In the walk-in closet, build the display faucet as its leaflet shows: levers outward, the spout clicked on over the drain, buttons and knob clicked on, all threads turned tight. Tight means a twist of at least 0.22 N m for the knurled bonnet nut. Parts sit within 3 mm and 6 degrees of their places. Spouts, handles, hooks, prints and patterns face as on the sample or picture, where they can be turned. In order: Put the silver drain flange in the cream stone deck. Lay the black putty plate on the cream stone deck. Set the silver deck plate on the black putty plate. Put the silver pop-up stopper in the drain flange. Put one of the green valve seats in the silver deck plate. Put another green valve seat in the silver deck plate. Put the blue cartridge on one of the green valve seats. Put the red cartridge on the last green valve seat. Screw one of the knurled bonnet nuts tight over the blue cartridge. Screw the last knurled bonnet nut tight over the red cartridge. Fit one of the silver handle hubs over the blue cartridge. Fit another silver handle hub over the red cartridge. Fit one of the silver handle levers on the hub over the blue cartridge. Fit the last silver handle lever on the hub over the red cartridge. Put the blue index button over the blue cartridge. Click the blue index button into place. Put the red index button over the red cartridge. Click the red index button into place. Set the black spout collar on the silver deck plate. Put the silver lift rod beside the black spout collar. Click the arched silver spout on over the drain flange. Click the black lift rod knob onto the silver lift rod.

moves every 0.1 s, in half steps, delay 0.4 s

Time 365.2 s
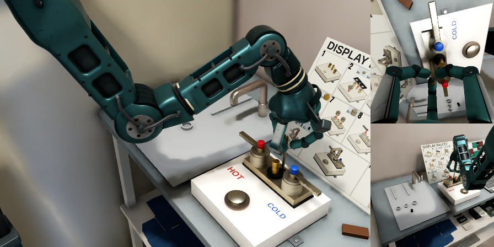C537 R550643415496600501401496515012t500486636i513508637m488507637e475611403

hold
hold
R498482501
R498460501
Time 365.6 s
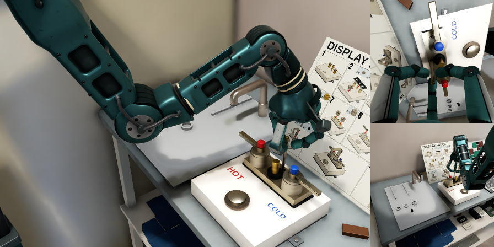C537 R550643415496600501401496515014t500485636i513508637m487507637e475611403

R501450502
R500456500
R500474500
hold
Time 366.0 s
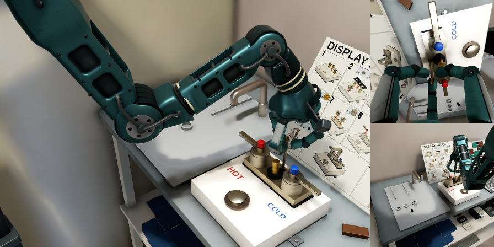C537 R550642415496600501401496515014t500485636i514508637m487507637e475611403

R500502500
hold
hold
Rm499500500
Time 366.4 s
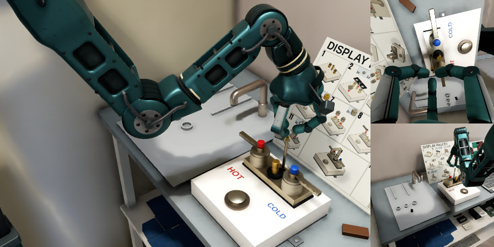C537 R550633415497600501401497515014t500485636i514508637m487507637e479609404

Rt500492507i507504507m493504507
Rt500475515i525514516m475515516
Rt500451517i544526517m455526517
Rt500447509i546527509m454527509
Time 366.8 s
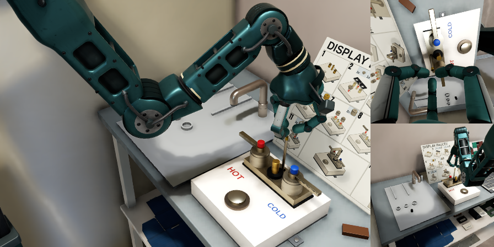C537 R550633415496600501401496515014t500485636i514508637m487507637e479609404

Rt500457501i537521500m463521500
hold
Rt500490498
Rm497502499
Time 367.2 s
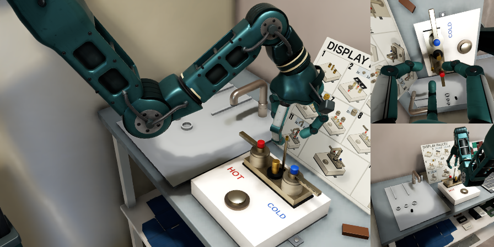C537 R550633415496600501401496515066t500459652i536521653m464521653e479609404

hold
hold
R502504506507514500500
R503506515516528499500t500505500i498499500m502499500
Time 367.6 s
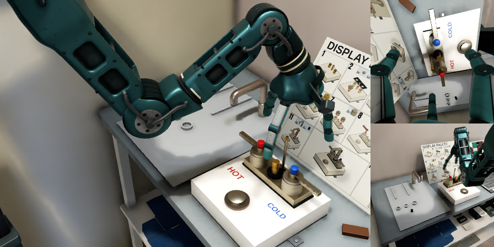C537 R550633415496600501401496515148t500417653i572541653m428541653e479609404

R504506524526544500500t500510500i493496500m507496500
R505506533533554500500t500512500i490494500m510494500
R510504537536562500500t500510500i491495500m509495500
R512504540537562502500t500507500i491495499m509495499
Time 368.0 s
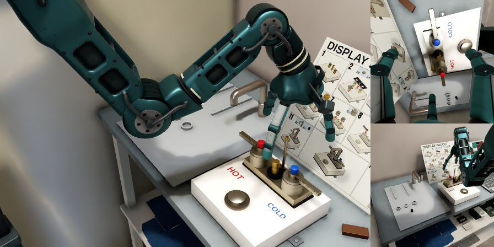C537 R550633416497600502402496518148t500415652i572542653m427542653e479609404

R516502542536562500500t500505500i491495500m509495500
R514502543538562499500t500505500i491495500m509495500
R514502543536560500500t500506500i490494500m510494500
R512502545537558502500t500507500i490494500m510494500
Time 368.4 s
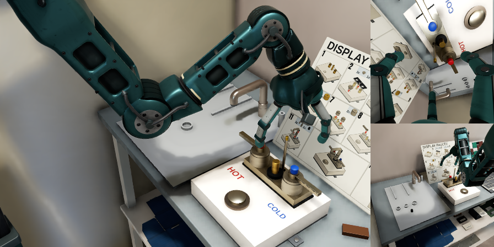C537 R551633422502597524414489550128t500428652i563536653m437536653e479609404

R512502544537556502500t500508500i490494500m510494500
R510502544535556503500t500508500i490494500m510494500
R510502544534554504500t500508500i490494500m510494500
R507504543535554506500t500508500i490494500m510494500
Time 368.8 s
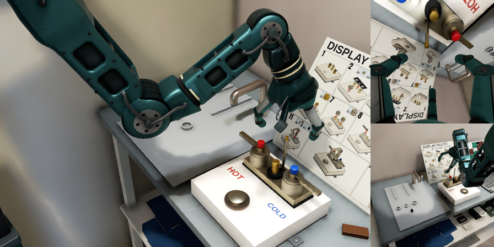C537 R554633432517588545443472577106t500435653i552530653m448530653e478609405

R505508540533554507500t500508500i489494500m511494500
R504508538532554505500t500511500i490494500m510494500
R501508538530554506500t500512500i495497500m505497500
R499510534532552508500t500512500i496498500m504498500
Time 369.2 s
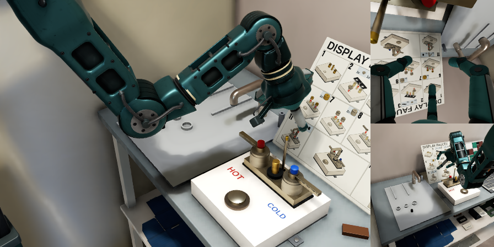C537 R557633441535576555476451584081t500445653i540523653m460523653e476610406

R497510533530552509500t500509500i499499500m501499500
R499510532529552507500t500505498i490494497m510494497
R496510531527552509500t500502500i499499500m501499500
R496510531528552510500t500503499i496498499m504498499
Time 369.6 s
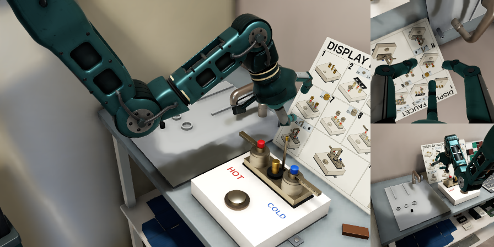C537 R558634449553565554508432573056t500458653i529517653m471517653e473611408

R497506528528552510500t500511498i490494496m510494496
R500504529530552509500t500502501i503502501m497502501
R499504527530552509500t500499501
R498502530529552512500
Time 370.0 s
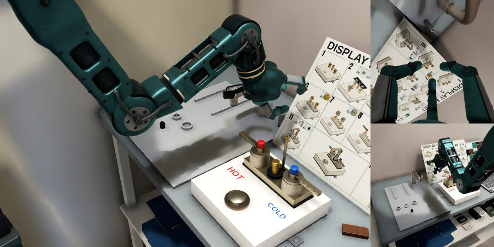C537 R558635456568558544536421550041t500467652i523513651m477513651e470612410

R497500528530554514500
R500496529530554514500
R500498529531554515500
R500496529533554517500
